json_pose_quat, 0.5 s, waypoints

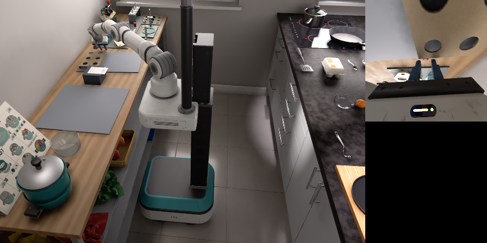R 615 -630 49, 3 -50 -87, 100 7 -1, 25. Base. Camera -191 1341 1106, 9 -75 -66, -99 -11 -1
{"arm": {"position": [0.615, -0.630, 0.049], "rotation": [0.187, 0.657, 0.708, -0.179], "gripper": 0.025}, "base": [0.000, 0.000, 0.000]}

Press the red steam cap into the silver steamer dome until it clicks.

{"arm": {"position": [0.616, -0.641, 0.026], "rotation": [0.188, 0.657, 0.708, -0.178]}}
